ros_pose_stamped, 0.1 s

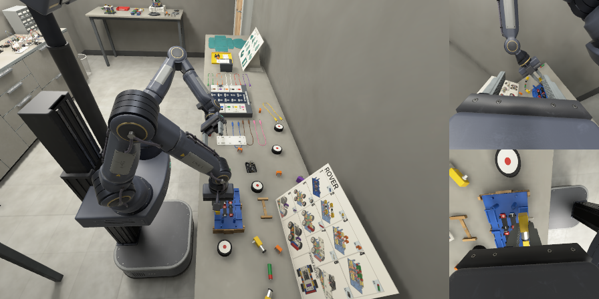R 403 -188 107, 0 0 -100, -100 0 0, 18. L 388 37 264, 1 -100 0, -71 -1 -71, 80. Base. Camera 379 -607 853, 7 70 -71, 100 -5 4
right_pose: {position: {x: 0.4033, y: -0.1885, z: 0.1068}, orientation: {x: 0.707, y: -0.707, z: 0.000, w: 0.001}}
right_gripper: {position: 0.0175}
left_pose: {position: {x: 0.3879, y: 0.0371, z: 0.2639}, orientation: {x: 0.274, y: -0.651, z: 0.655, w: 0.268}}
left_gripper: {position: 0.0796}
base: {forward: 0.0000, left: 0.0000, turn_left: 0.000}

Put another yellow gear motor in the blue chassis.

right_pose: {position: {x: 0.4032, y: -0.1881, z: 0.1018}, orientation: {x: 0.705, y: -0.709, z: -0.002, w: 0.000}}
right_gripper: {position: 0.0004}
left_pose: {position: {x: 0.3881, y: 0.0371, z: 0.2638}, orientation: {x: 0.274, y: -0.651, z: 0.655, w: 0.269}}
base: {forward: -0.0001, left: 0.0001, turn_left: 0.000}
